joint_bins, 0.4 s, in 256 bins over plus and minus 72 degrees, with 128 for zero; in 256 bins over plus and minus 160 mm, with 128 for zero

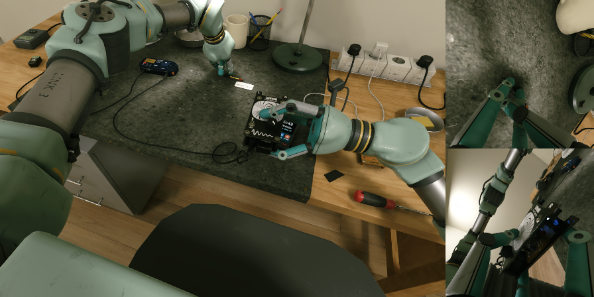R joints 44 30 -46 111 -77 50 -65, 434 56 159, -6 100 -1, 0 -1 -100, 57, tips 0 -9 145, 41 33 146, -35 32 146. L joints 92 25 -107 50 -104 63 2, 758 249 31, 45 -6 -89, 88 -12 45, 31, tips 0 -34 130, 13 -12 155, -17 -9 156. Torso joints 222. Camera 97 25 488, 58 20 -79, 33 -94 0

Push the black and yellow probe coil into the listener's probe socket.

128 128 128 128 128 128 128 75 128 128 128 128 128 128 128 128 128 131 128 126 127 131 139 121 54 128 128 128 128 128 128 130 129 127 128
